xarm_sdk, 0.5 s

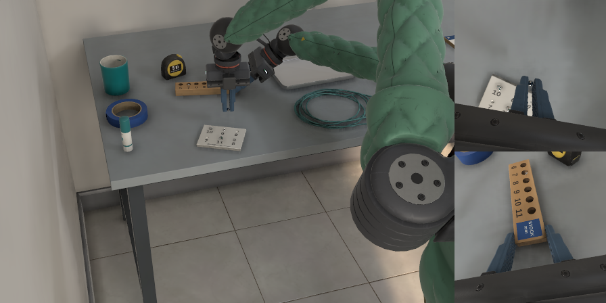R 977 400 20, 1 76 -64, 100 -2 -1, 46. L 809 435 52, 0 0 -100, 0 -100 0, 8. Camera -542 551 918, 80 -7 -60, -9 -100 -1
right.set_servo_cartesian([976.5, 399.6, 20.1, -179.2, -49.9, 88.2])
right.set_gripper_position(353)
left.set_servo_cartesian([808.9, 435.4, 51.5, 179.8, 0.2, -0.1])
left.set_gripper_position(63)

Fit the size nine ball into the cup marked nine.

right.set_servo_cartesian([976.9, 399.9, 19.9, -179.1, -50.0, 88.2])
right.set_gripper_position(292)
left.set_servo_cartesian([925.5, 471.7, 50.4, 179.9, 0.0, -0.1])
left.set_gripper_position(48)
